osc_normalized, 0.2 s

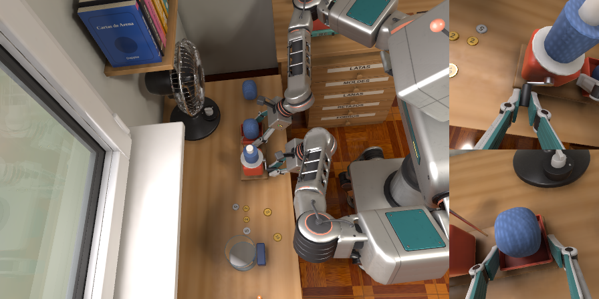R 603 -188 40, 60 0 -80, 0 -100 0, 81. L 546 -30 39, 55 -8 -83, -2 -100 8, 15. Camera 530 512 1274, 14 -46 -88, -99 1 -16

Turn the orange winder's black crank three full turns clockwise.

[-0.001, 0.023, 0.000, 0.000, 0.000, 0.000, 0.02, -0.003, -0.009, 0.122, -0.004, 0.005, 0.003, 1.00]
